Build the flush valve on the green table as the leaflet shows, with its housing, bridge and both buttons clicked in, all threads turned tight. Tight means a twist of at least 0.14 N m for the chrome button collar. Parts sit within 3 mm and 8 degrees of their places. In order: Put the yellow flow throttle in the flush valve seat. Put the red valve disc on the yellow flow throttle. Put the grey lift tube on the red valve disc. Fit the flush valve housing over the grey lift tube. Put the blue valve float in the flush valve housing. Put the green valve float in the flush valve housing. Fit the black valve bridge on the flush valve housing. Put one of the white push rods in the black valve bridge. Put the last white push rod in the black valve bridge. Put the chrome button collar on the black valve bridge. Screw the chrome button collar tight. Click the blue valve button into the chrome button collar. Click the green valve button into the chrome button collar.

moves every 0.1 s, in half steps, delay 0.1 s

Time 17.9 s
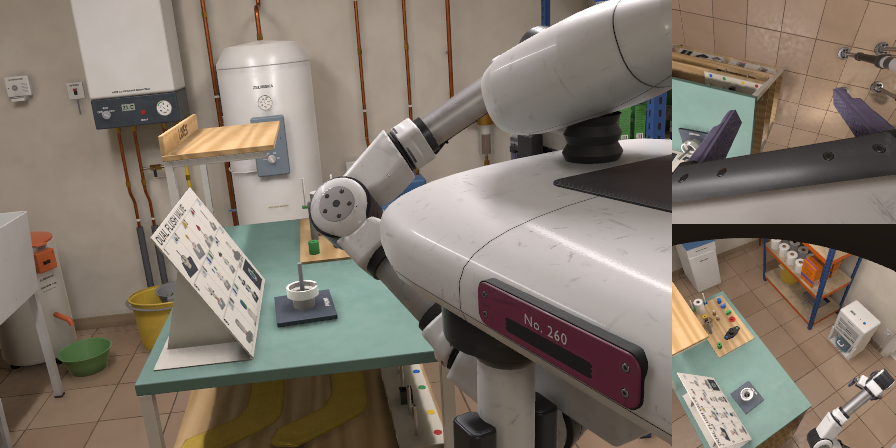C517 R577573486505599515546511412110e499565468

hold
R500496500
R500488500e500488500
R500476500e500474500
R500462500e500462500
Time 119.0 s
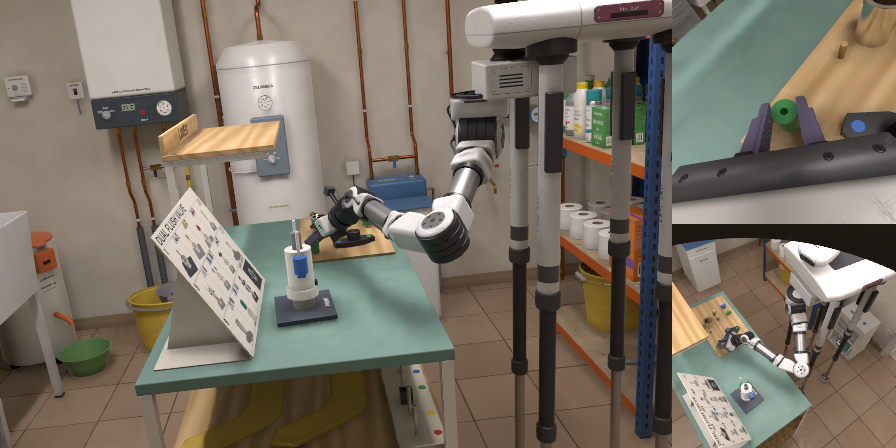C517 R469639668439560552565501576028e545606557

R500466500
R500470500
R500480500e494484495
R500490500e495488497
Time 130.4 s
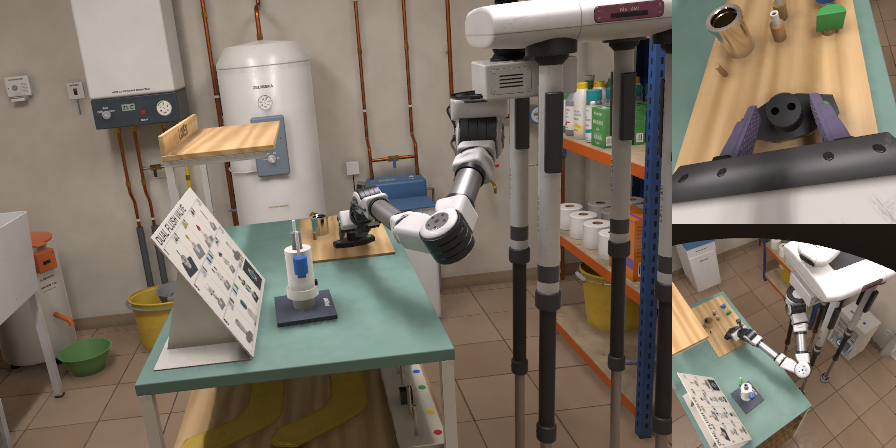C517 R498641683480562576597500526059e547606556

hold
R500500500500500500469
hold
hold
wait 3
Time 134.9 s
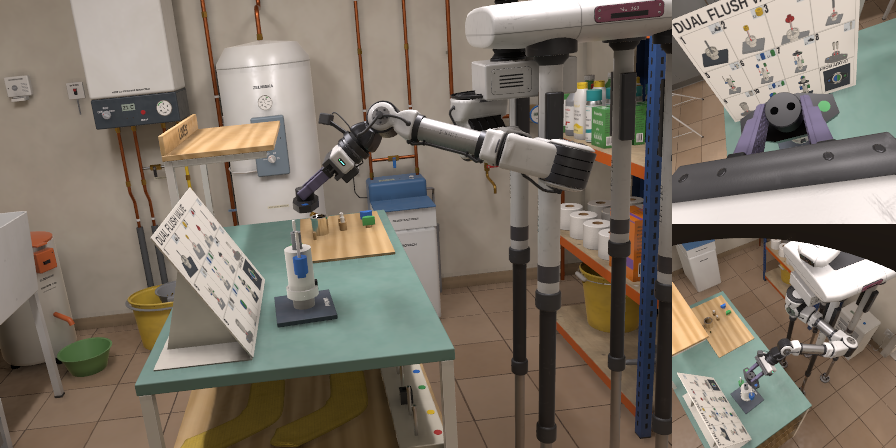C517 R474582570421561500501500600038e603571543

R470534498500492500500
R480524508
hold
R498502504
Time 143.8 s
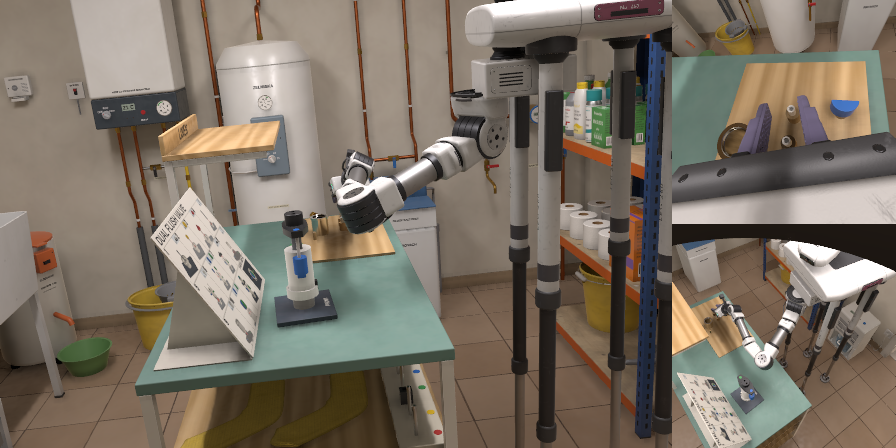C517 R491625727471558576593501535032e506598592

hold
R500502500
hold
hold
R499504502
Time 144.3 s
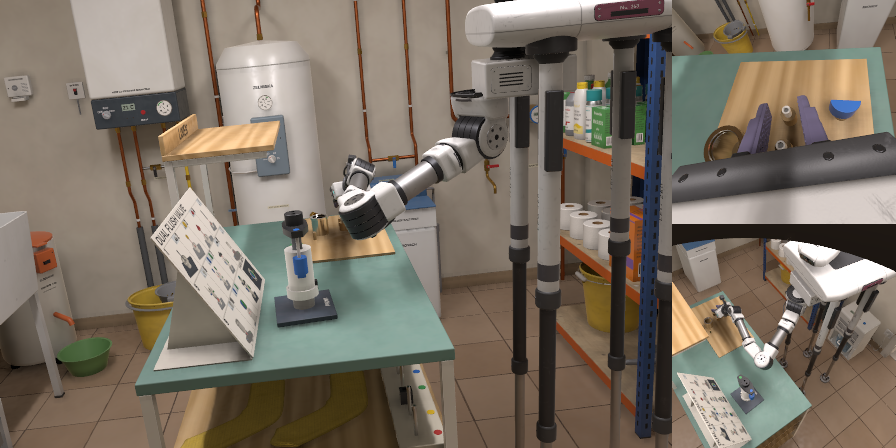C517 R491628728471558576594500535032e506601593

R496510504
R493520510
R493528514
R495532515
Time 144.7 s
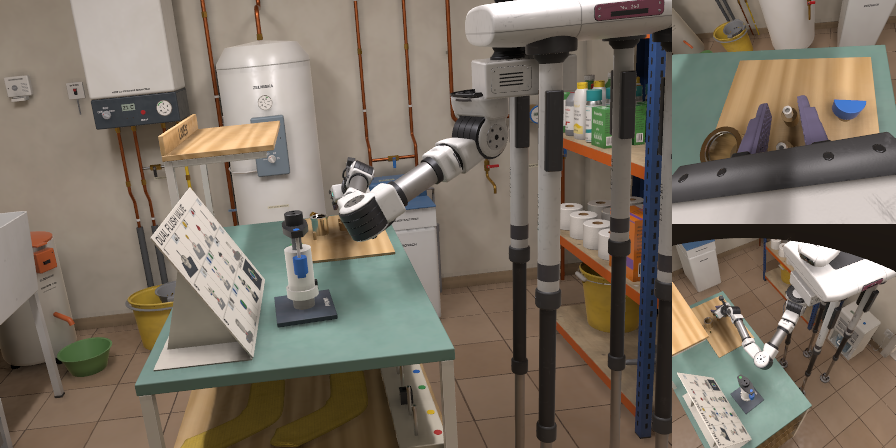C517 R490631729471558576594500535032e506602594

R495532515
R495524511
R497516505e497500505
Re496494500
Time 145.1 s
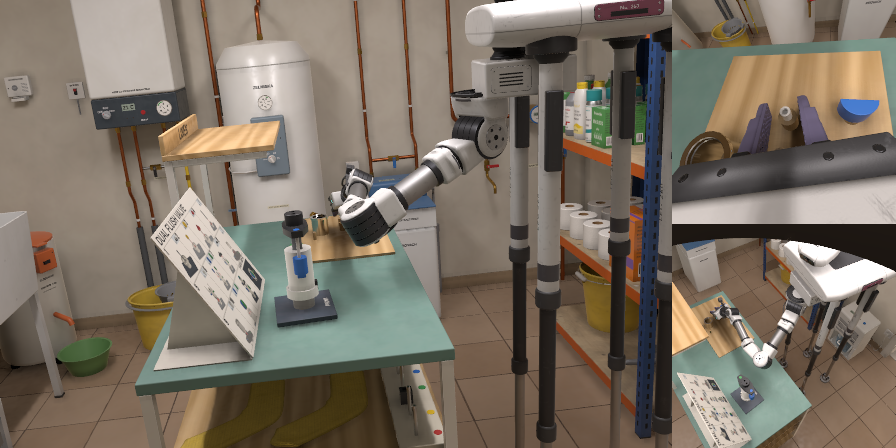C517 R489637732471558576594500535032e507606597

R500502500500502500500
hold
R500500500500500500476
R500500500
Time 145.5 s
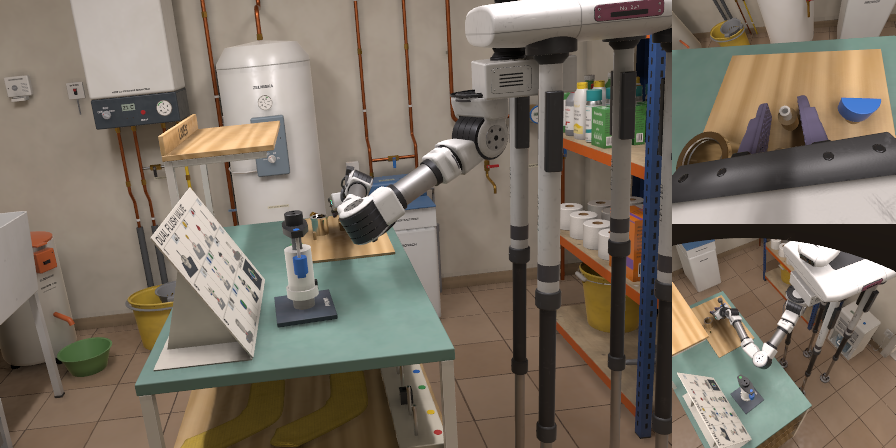C517 R489637732472558577594500534032e506605597

hold
hold
hold
hold
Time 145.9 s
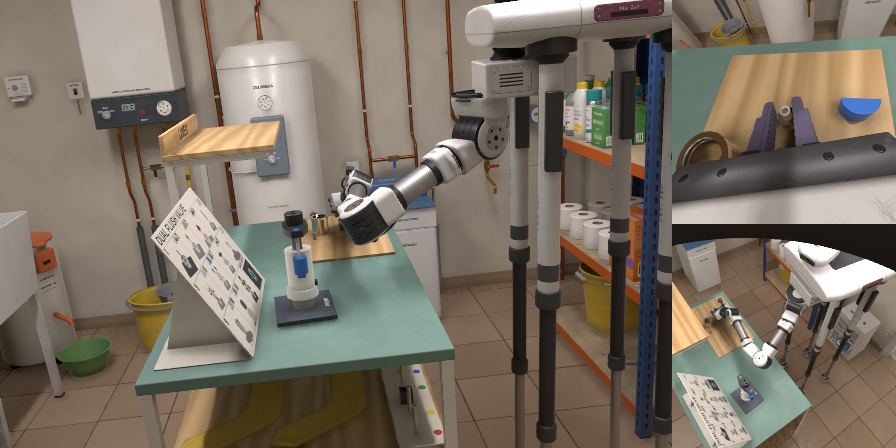C517 R489637732471558576594500535013e506606597

hold
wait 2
R500496500
R500490500
R500480500
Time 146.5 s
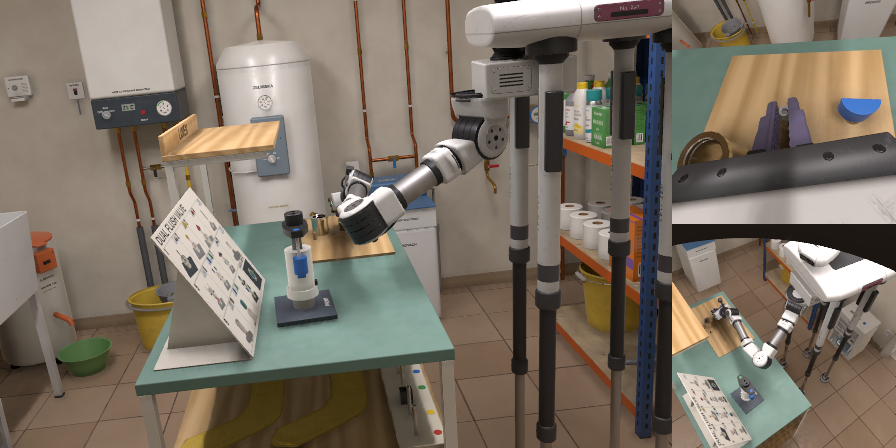C517 R489637732471558576594500535011e506605597

R500472500
R500466500
R500468500
R500476500
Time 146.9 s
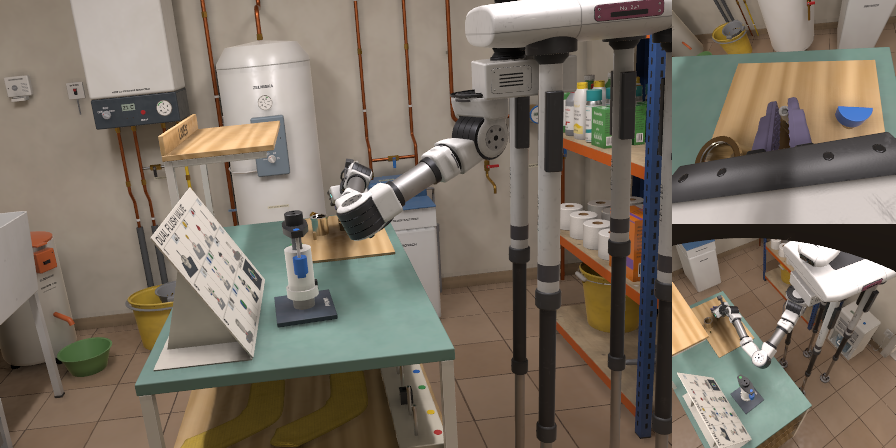C517 R489631732471558577594500535011e505603597

R500484500
hold
R500498500
hold
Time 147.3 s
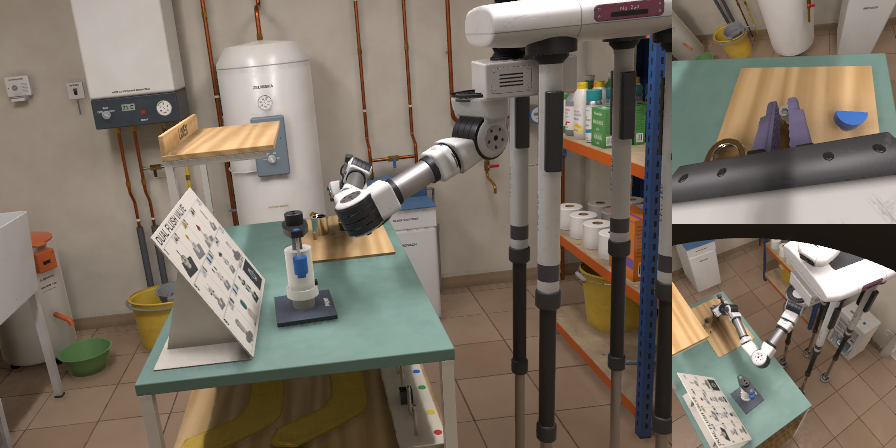C517 R489628732471558577594500535011e504601597

hold
R500490500
R498478495
R495460479
R490448462
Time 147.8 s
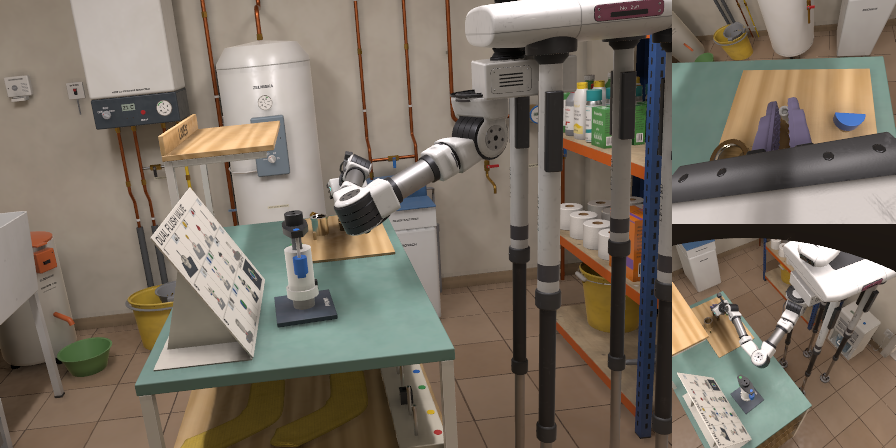C517 R489625732472558577594500535011e504599597

R484440437500496500500e513446442
R479440416500494500500
R474444403500490500500
R473448397500486500500
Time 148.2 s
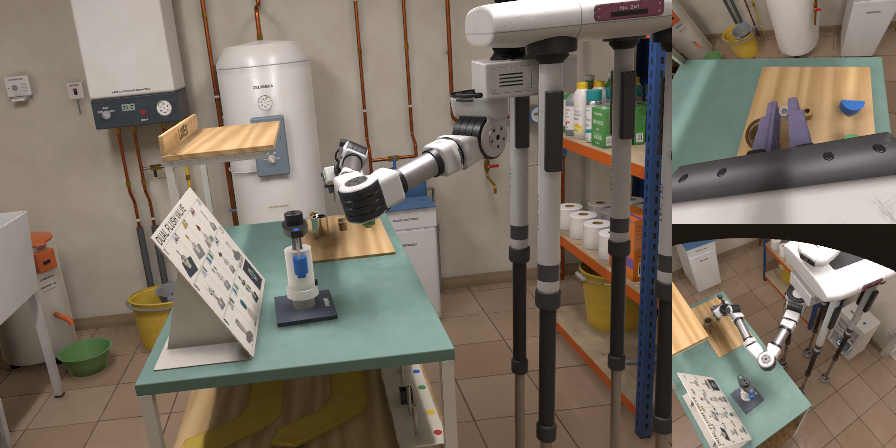C517 R485613717469558576593500538011e506590585

R473454397500482500500
R472456395500478500500e565466423
R471460392500476500500
R472462390498476499500
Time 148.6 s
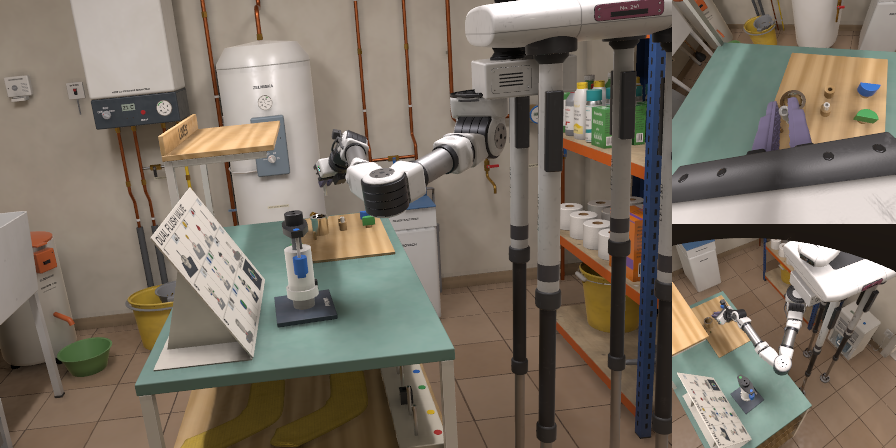C517 R479603696459557571587500550011e518583568

R472464390498474499500
R472464390500470500500
R472464388500468500500e580480450
R475464387500468500500e583478454
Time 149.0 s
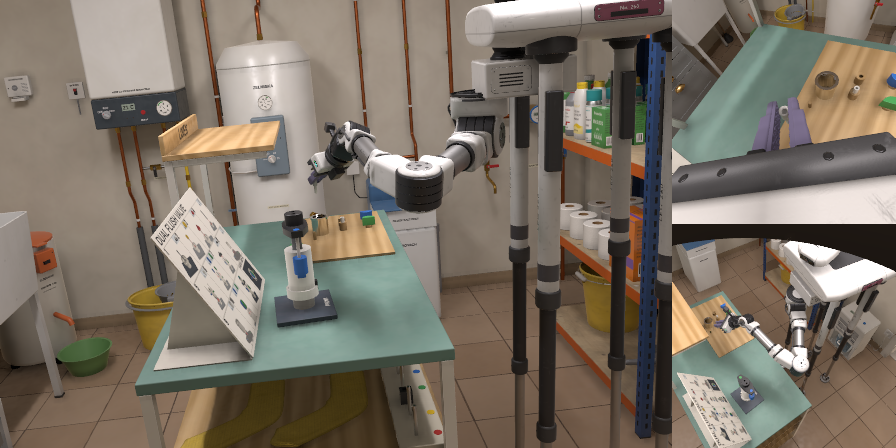C517 R474595673446558561575500566011e534578554

R478464387500466500500e582480460
R479466385500464500500e581482466
R481466384500464500500
R482466382500462500500
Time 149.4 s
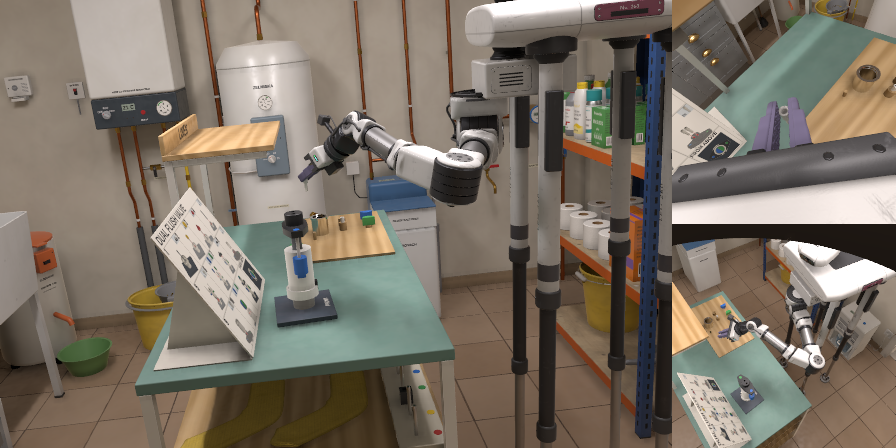C517 R469588649433558546557500582011e552574546

R487466382500460500500
R489464383500460500500
R491464382500460500500
R494466381498460499500
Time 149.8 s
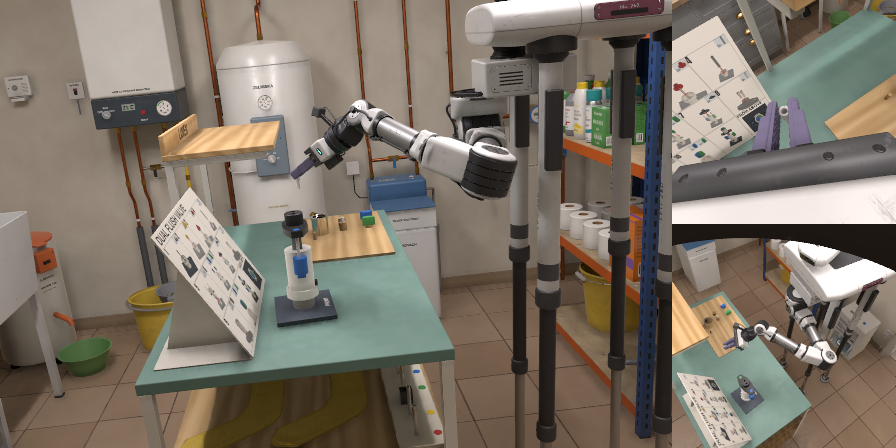C517 R466580624422557526532499595011e566571542

R498466381498460499500
R501466380500460500500e557470497
R504470379500460500500
R505476377500460500500
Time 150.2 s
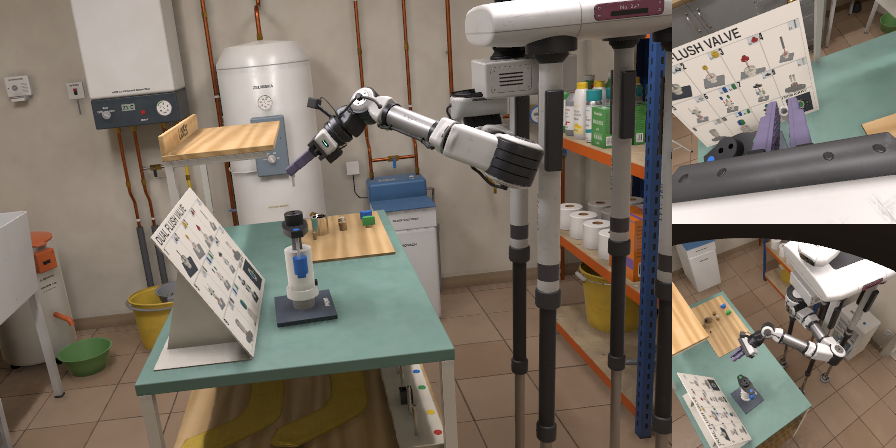C517 R466573599418558503504500600011e578567540

R505488382500462500500
R506504392500464500500
R505526418500474500500
R503542448499484502500
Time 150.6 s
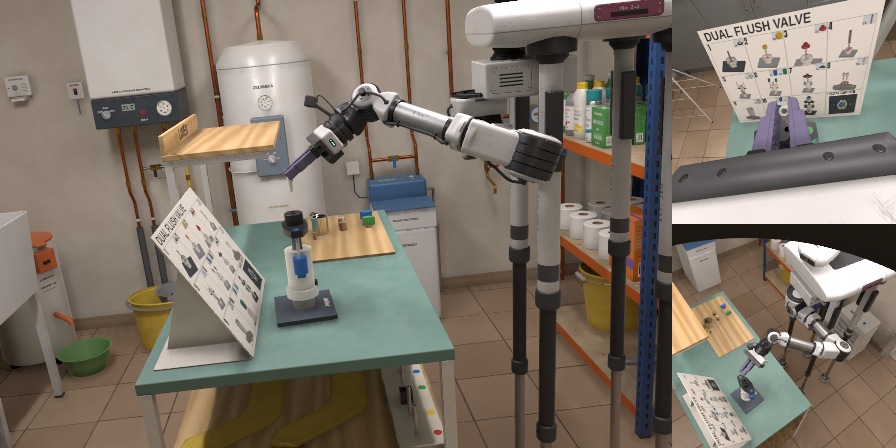C517 R467572576420558482478499597011e587565541

R501540476499492502500
R501530494e505510498
R499516502
hold
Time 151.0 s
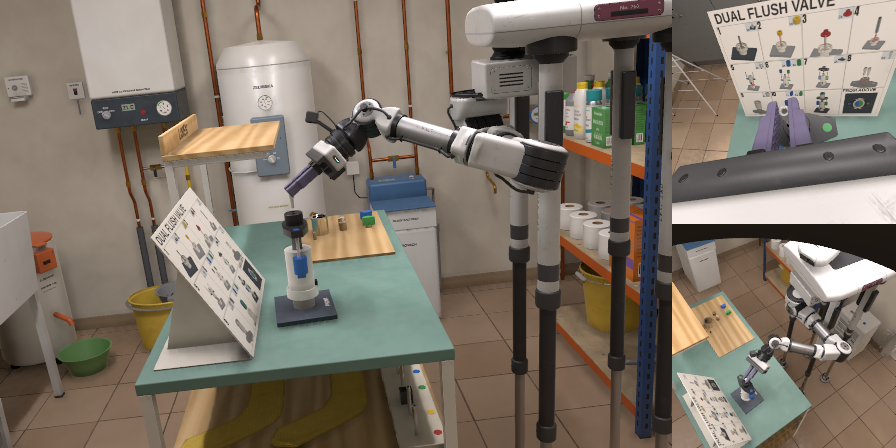C517 R467579571421557478473499596011e590570541

hold
hold
R500502500
R501506498501500498500
R501510498
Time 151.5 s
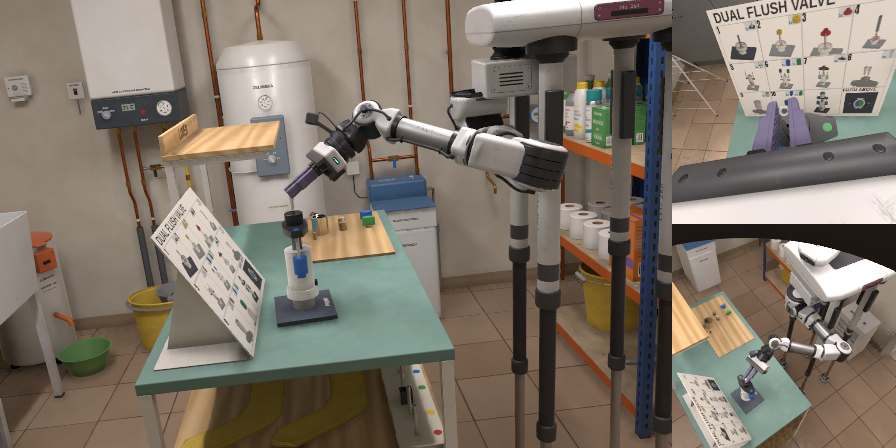C517 R467580571421557478473500596011e590570541

R501510498
R502510501
R502510501
R500512500
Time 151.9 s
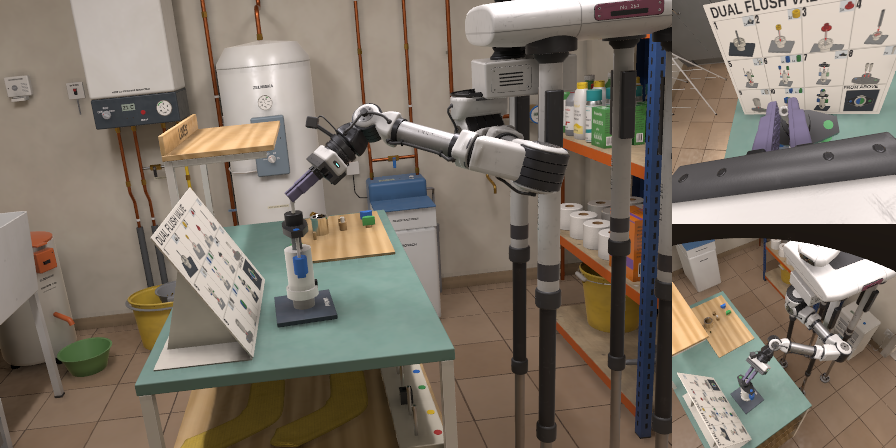C517 R468582571421558478473499596011e590571541

R500512500
R500512500
R500510500
R500510500
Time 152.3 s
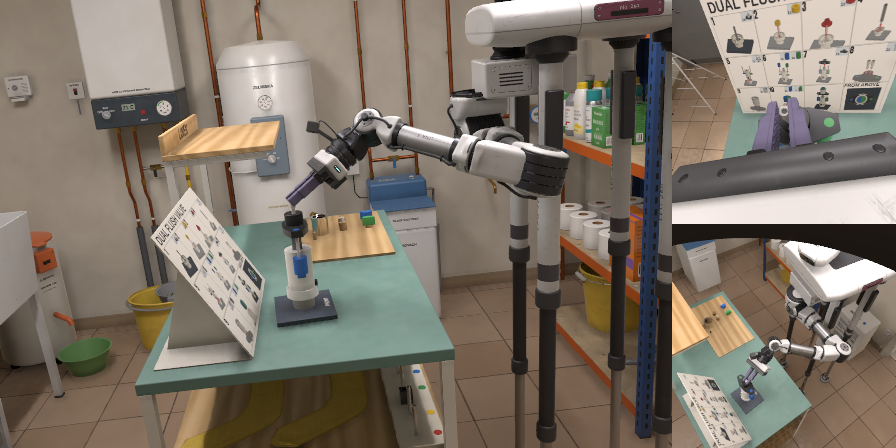C517 R468584571421558478473499596011e591573541

R500510500
R500510500
R500510500
R500508500
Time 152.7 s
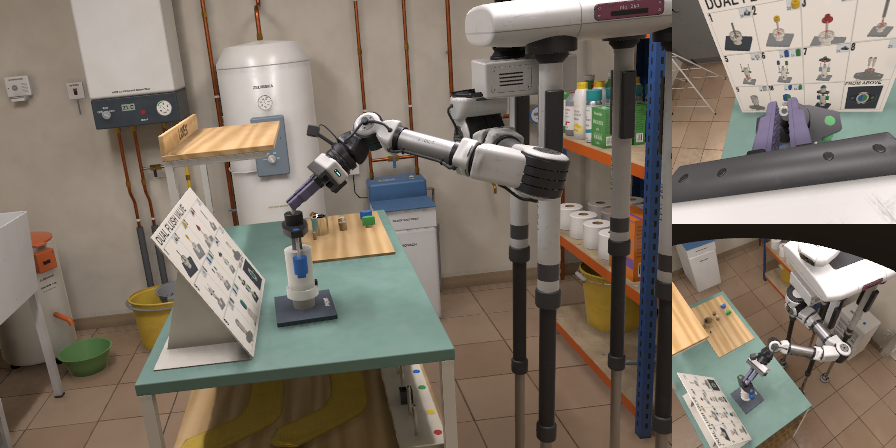C517 R468587571421558478473500596011e591574541

hold
R500502500500500500516
R500500500
hold
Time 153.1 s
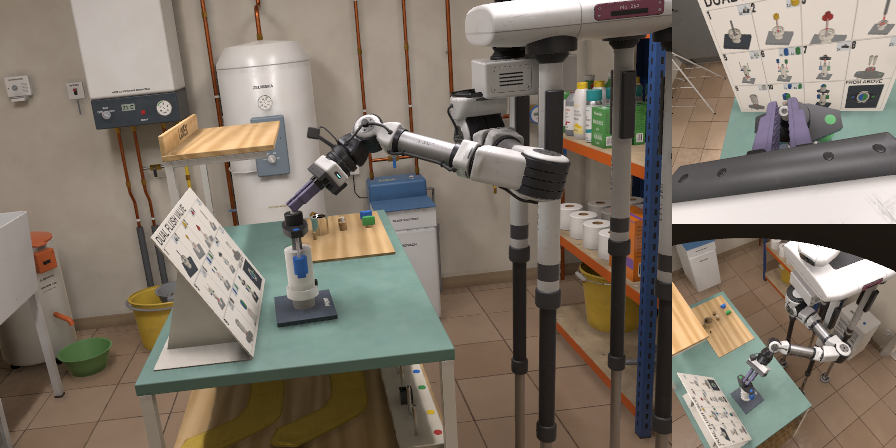C517 R468588571421558478473499596011e591575541

hold
hold
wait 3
R504490502
R510480503
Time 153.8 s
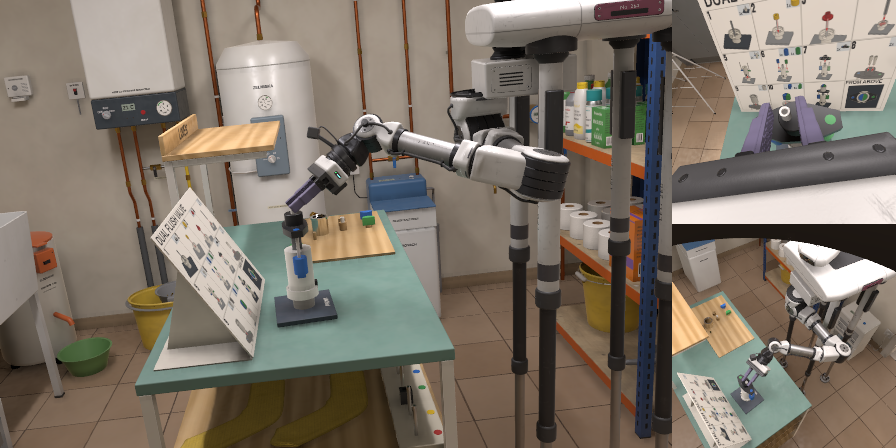C517 R468587571421558478473499596027e591575541

R518464509
R522454518498502499505
R517454542499512497500
R509464567501522498500
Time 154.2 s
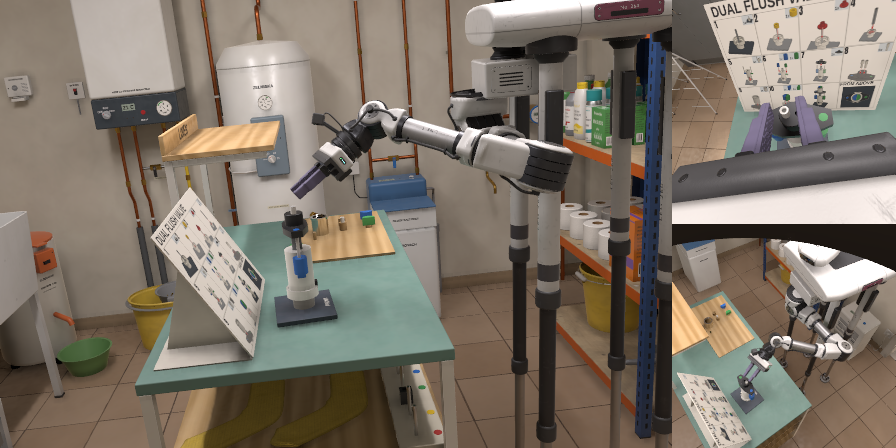C517 R471579574421558479474500597027e592571541

R497480597501530498500
R490496615501536498500e458488495
R484510624500540500500e445492498
R484518624500542500500e437502500
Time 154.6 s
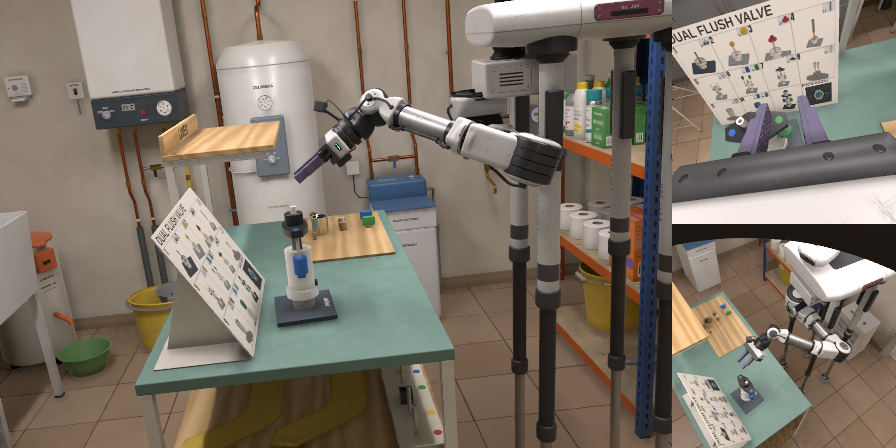C517 R471576594419559497496500600032e587567541

R484524624501542498500
R488528624501542498500
R494532622500540500500
R497534619500540500500
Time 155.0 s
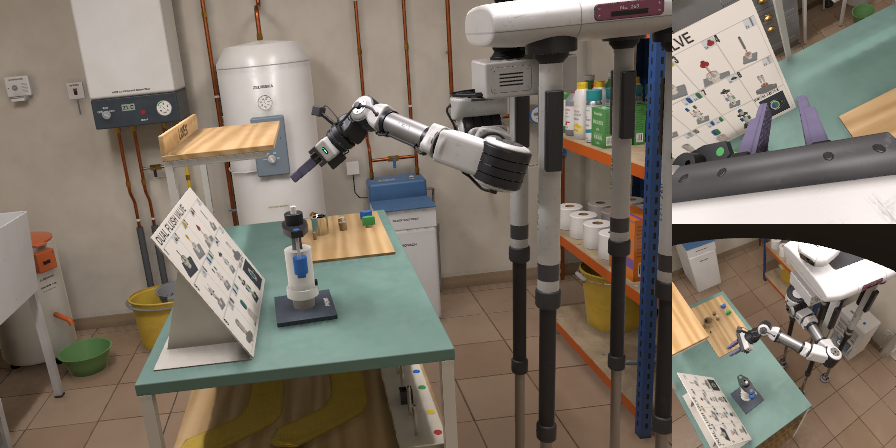C517 R468581620423560521526500597032e573568541

R502536619500540500500
R506538619500540500500e428514516
R513540618500540500500
R519540616500538500500
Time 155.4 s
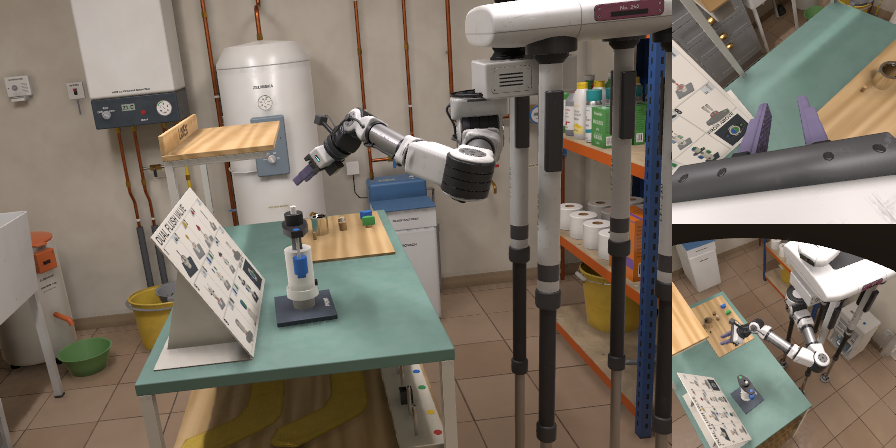C517 R469589645431560541552500586032e557572544

R524540614500536500500
R528540614500534500500
R532540612502532501500
R536542609502530501500e427522544
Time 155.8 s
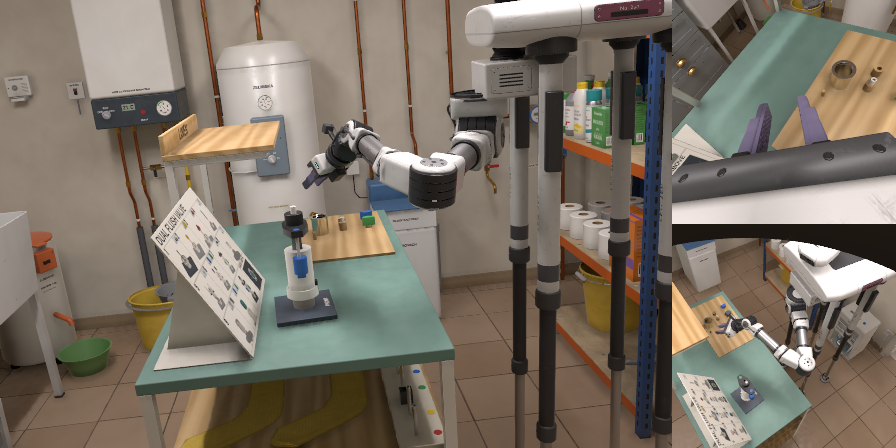C517 R474598669444560557572500570032e541576550

R537544605500528500500
R539544606500526500500
R540546604503524499500
R539550602503522499500
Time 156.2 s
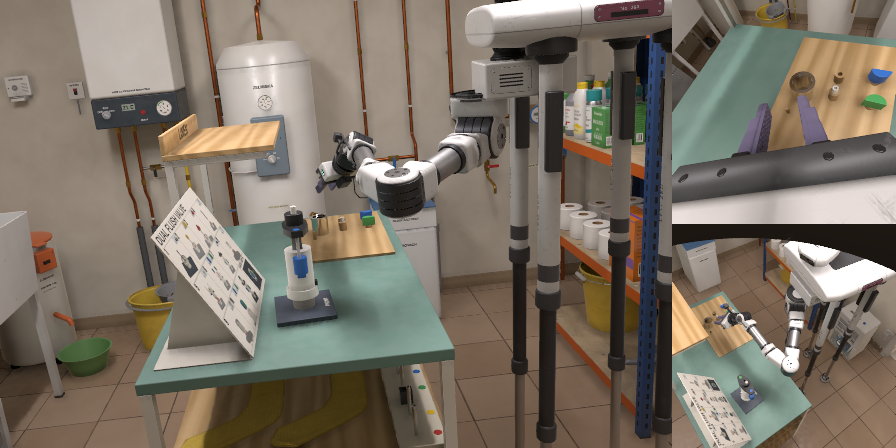C517 R482607691456560567584500554032e525582561

R539554597502520501500
R537558592500516500500e450546574
R528560574500510500500e465544561
R518558554500506500500
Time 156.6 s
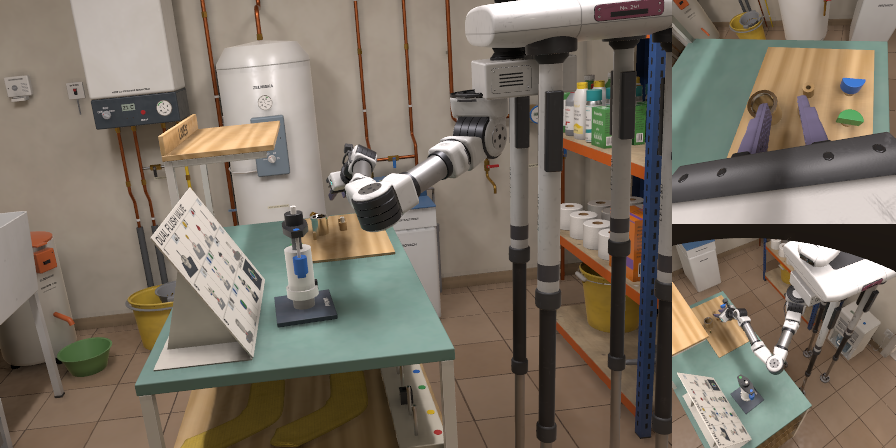C517 R489619711466559573590500543032e514592576

R510546529
R505532512
R502516501
hold
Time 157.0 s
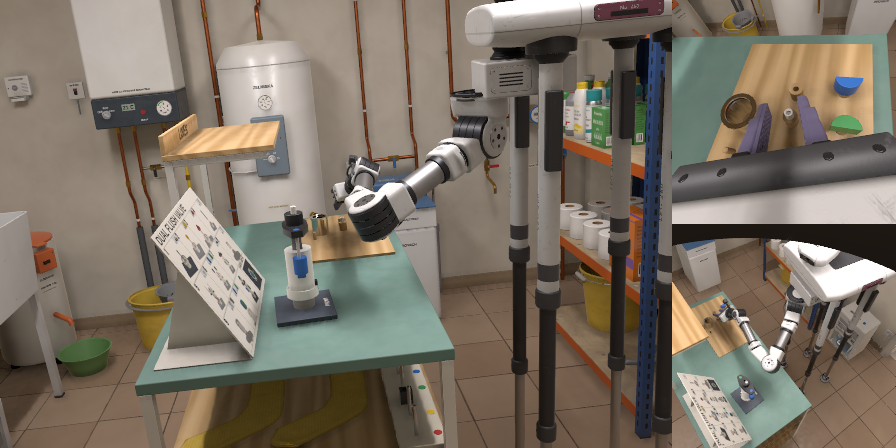C517 R491628716467559573591500541032e512600583

hold
hold
R499504502
R497510505
R496520509502502501500
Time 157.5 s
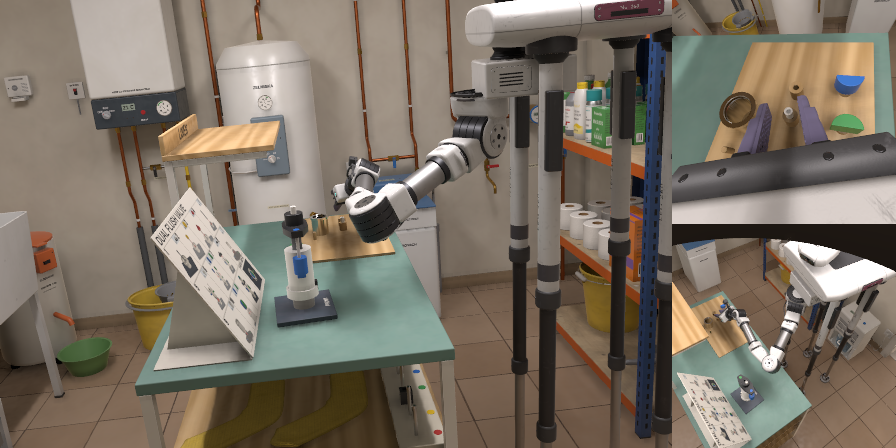C517 R491628716467559573591500541032e512600583

R495528511
R494534513
R496532513
R497526510
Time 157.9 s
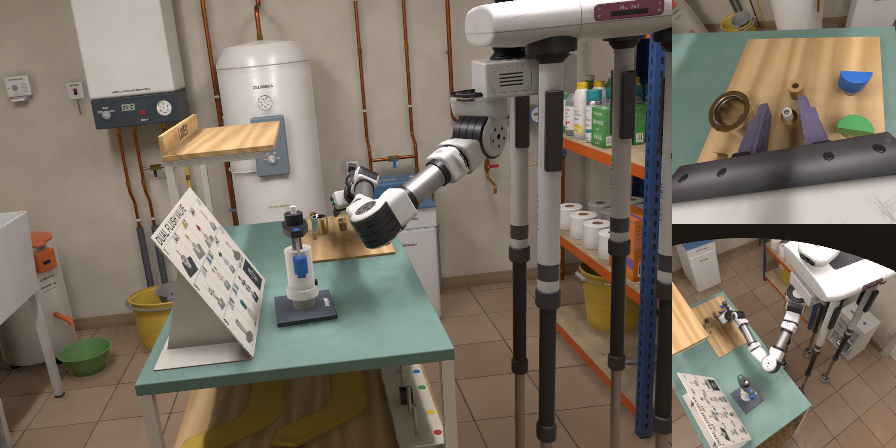C517 R490634719467559574591500541032e513604585

R497516505e497504505
R498508504
hold
hold
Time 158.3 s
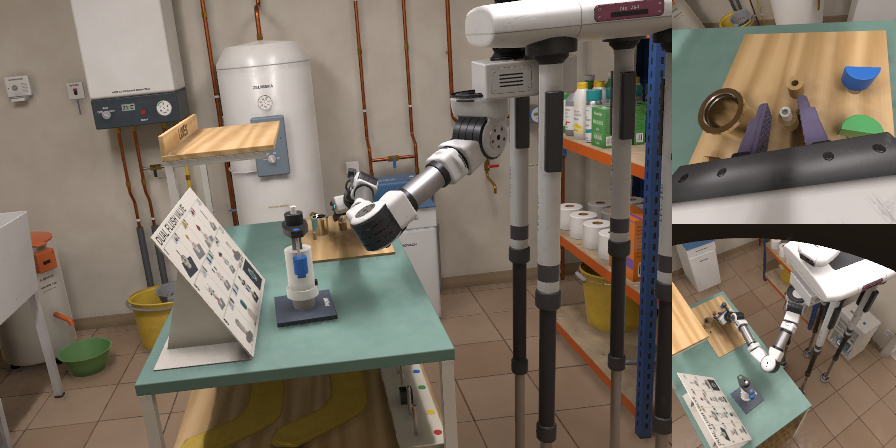C517 R490637720467559574591500541032e513606586

R500498500500500500476
hold
R500500500
hold
hold
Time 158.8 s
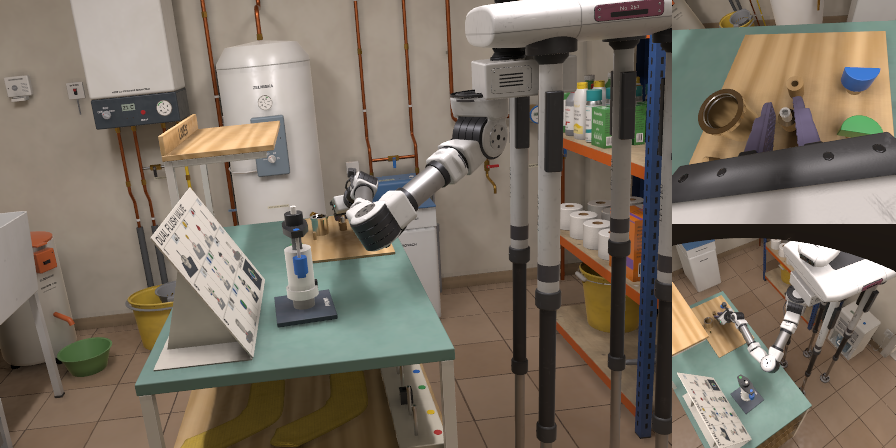C517 R490637720467559574591500541015e512606586

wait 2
R500496500
R500490500
R500480500
R500472500
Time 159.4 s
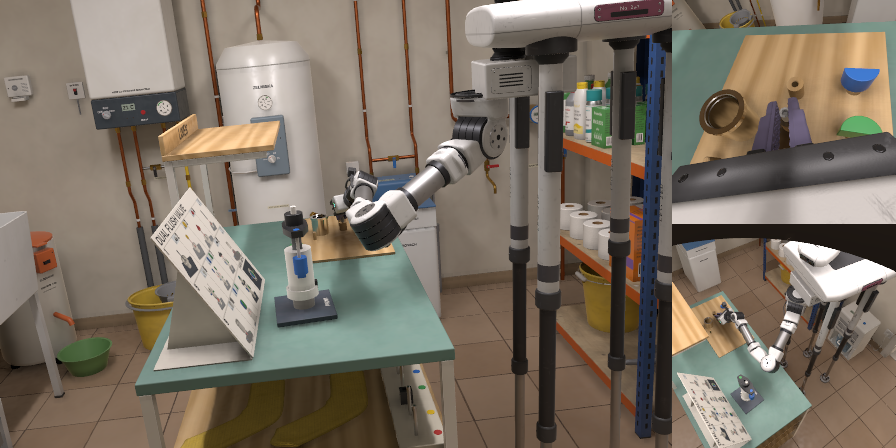C517 R490636720467559574591500541011e512606586

R501468498
R501468498
R500476500
R499484502
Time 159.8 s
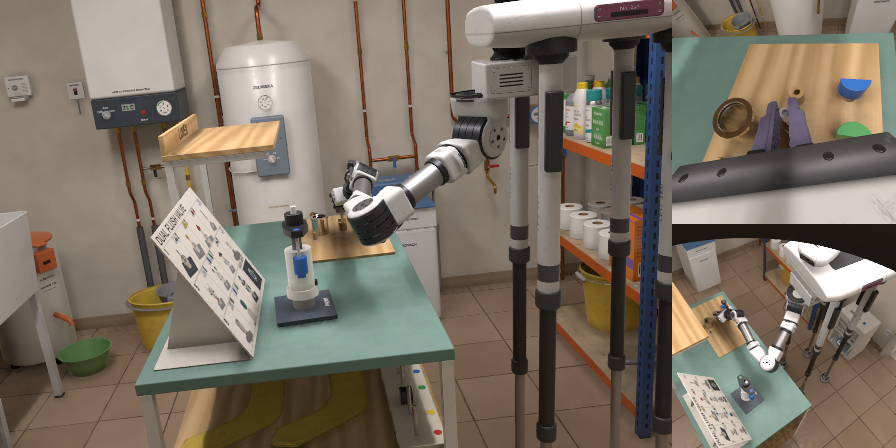C517 R490630720467559574591500541011e511602586

R500492500
hold
hold
hold
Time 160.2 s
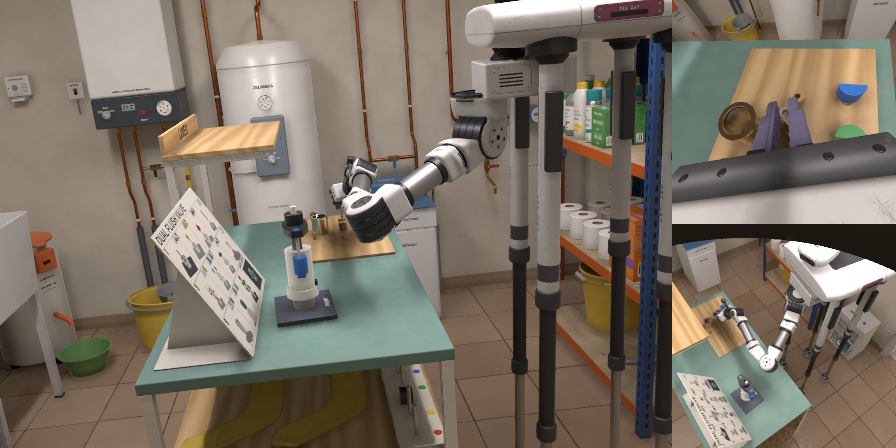C517 R490628720467559574591500541011e510601586

R498490499
R496478494
R495462479e498464481
R489448463500498500500e504450464
R481440439500494500500
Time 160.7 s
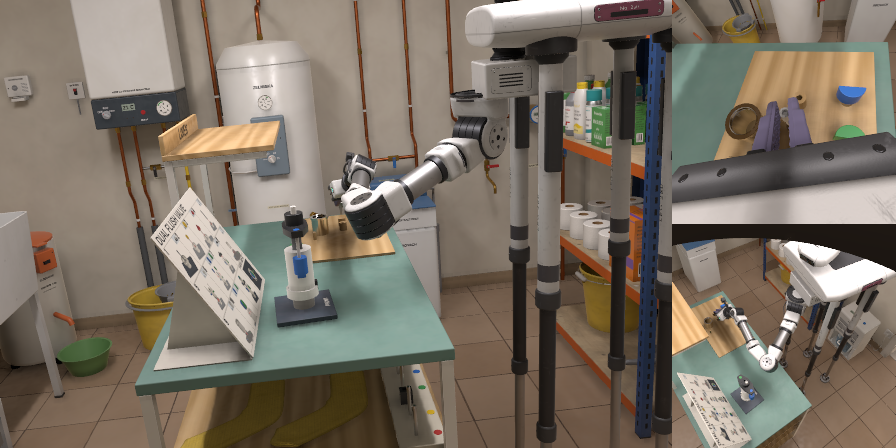C517 R489624718467558574591500541011e510598584

R473438420500492500500
R468444406500486500500
R466448401500482500500
R465454398500478500500e565460432
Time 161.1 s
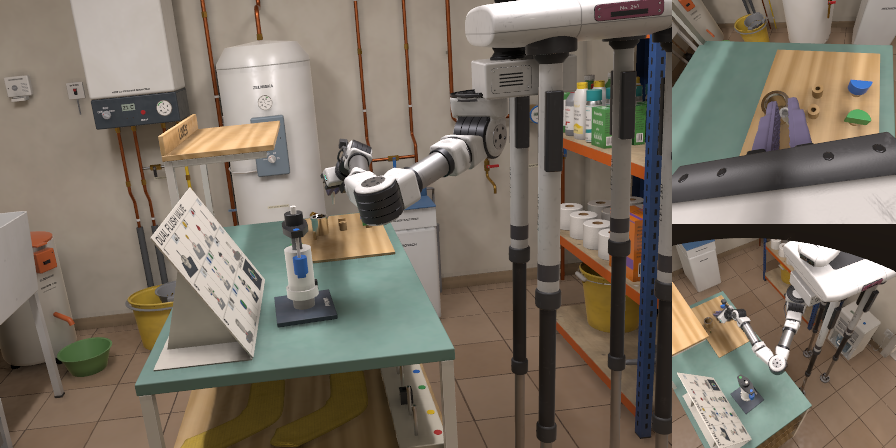C517 R484611703462558572589500546011e516587571

R465456398500476500500e568458433
R464458396500474500500e571466441
R467458395500472500500
R469458391500468500500
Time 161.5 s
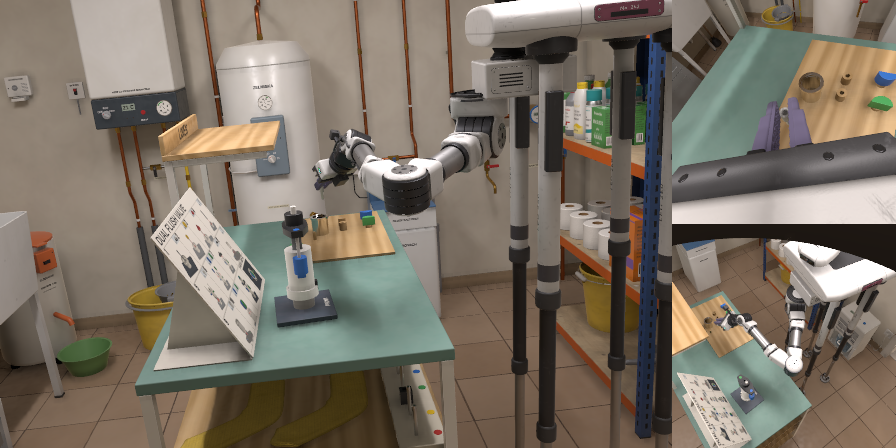C517 R477602681451558565580500561011e531580557

R471458392498466499500
R473458391498466499500
R476458390500466500500e573474469
R479456389500464500500e571470473
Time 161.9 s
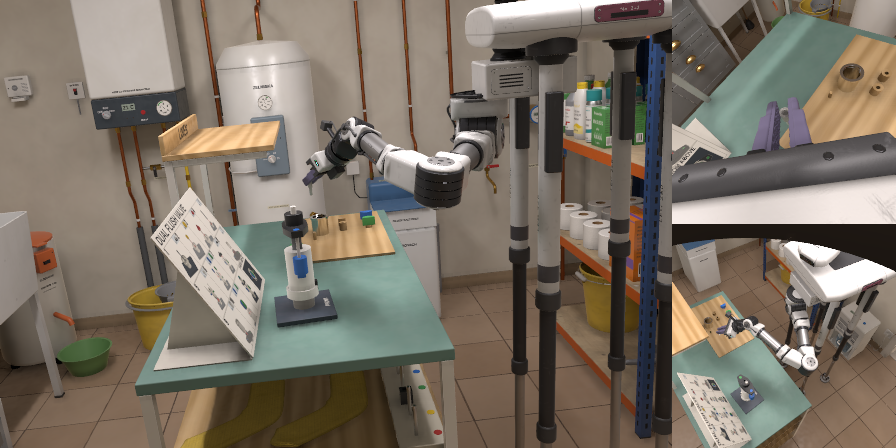C517 R471593659438559552564500577011e546575548

R481454388500462500500
R484454387500460500500
R489456387500460500500
R491454386500460500500
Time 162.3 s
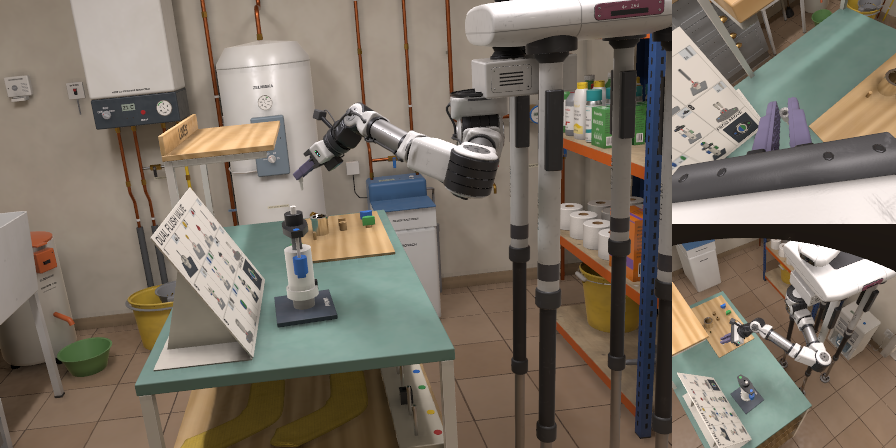C517 R467583636426558533541499591011e560570543

R493454387500460500500e555466492
R498458387500460500500
R501460385498462499500
R503464381498462499500
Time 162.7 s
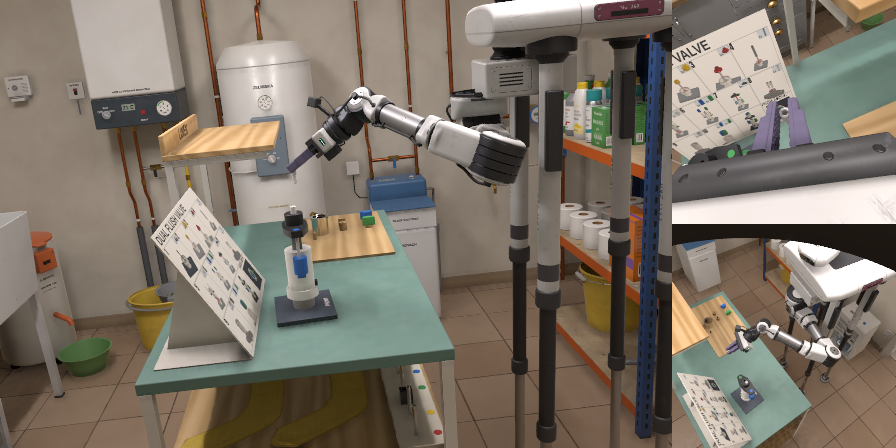C517 R466574612420558512514499599011e572564541

R503470381500460500500
R503486385499462502500
R503502394499466502500
R504524419500474500500e529508501
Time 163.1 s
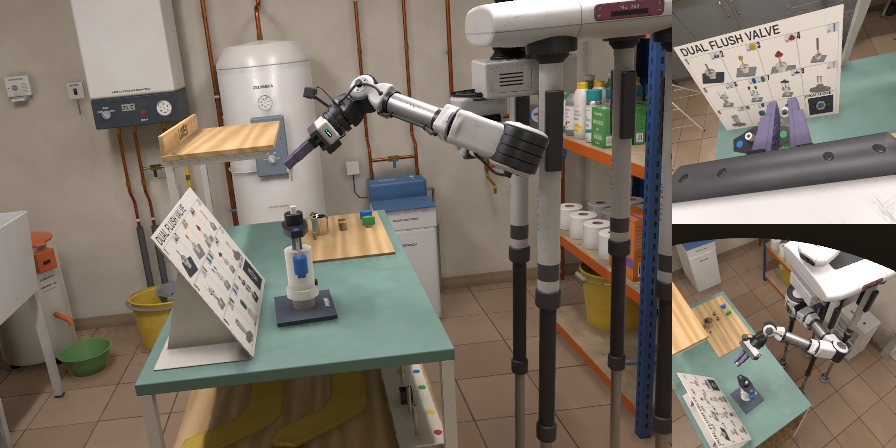C517 R466568588420558489486500599011e581562541

R503538448500482500500e520512501
R501538476
R499530493
R500516500
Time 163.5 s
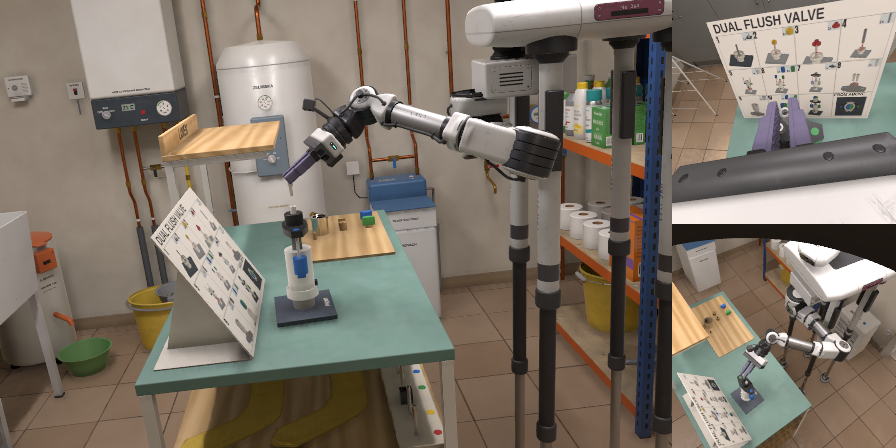C517 R467574576422558478473500596011e586564541

hold
hold
hold
R499502502
R500506500
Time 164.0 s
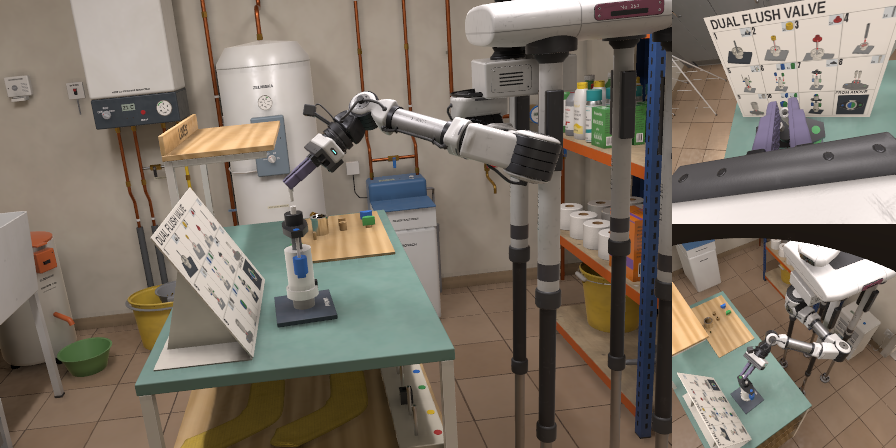C517 R467576575422558478473500596011e586566541

R500510500
R500510500501498498500
R499510502
R499510502
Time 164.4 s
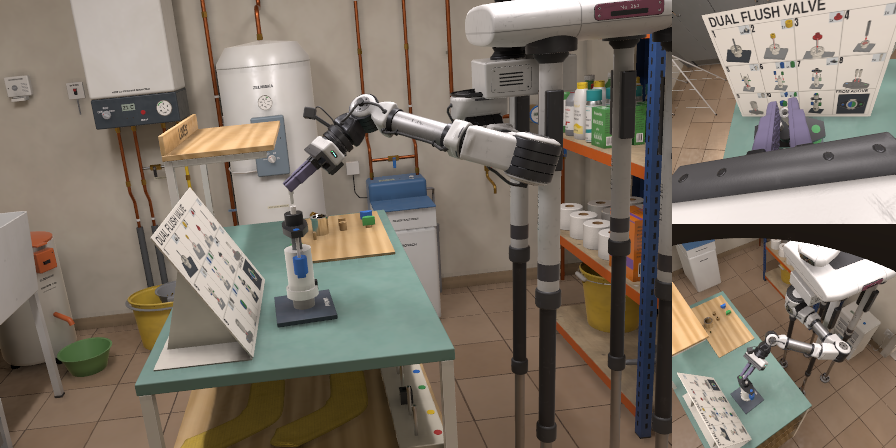C517 R467577575422558478473500596011e586566541

R500512500
R501510498
R500510500
R500512500
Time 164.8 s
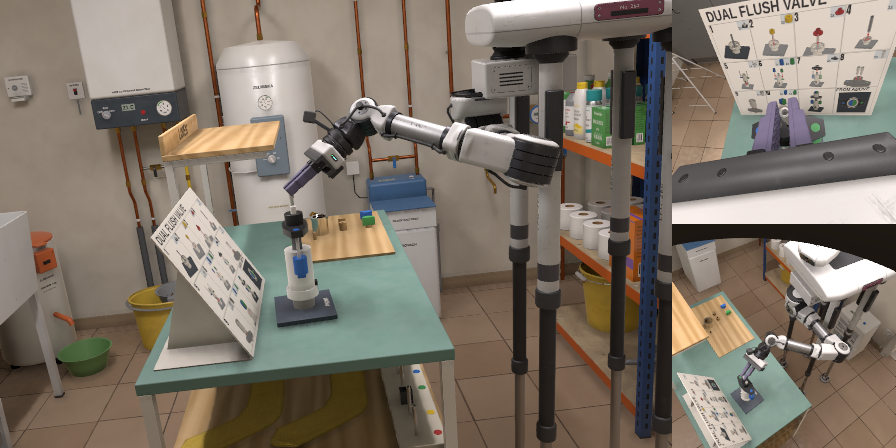C517 R467580576422559478472500596011e586568540

R499512502
R500510500
R500510500
R500512500
